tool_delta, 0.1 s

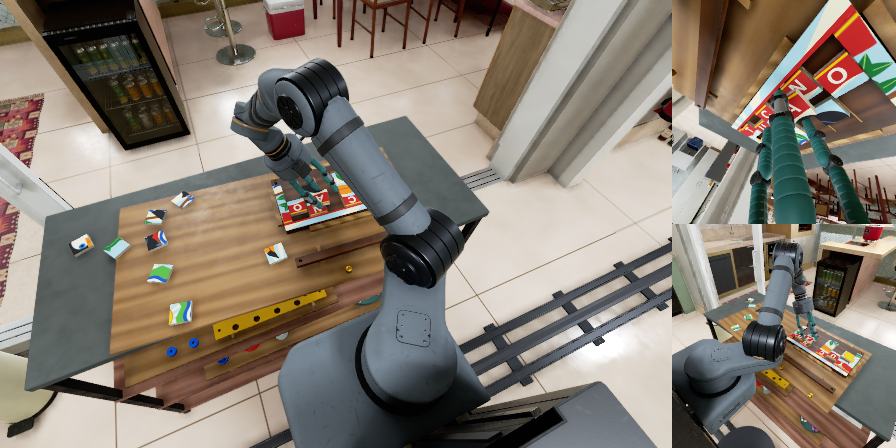R -37 680 574, 47 88 8, -87 48 -15, 58. Base. Camera 767, 0 82 57, 100 0 0

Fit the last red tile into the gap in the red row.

R479475517501492487493
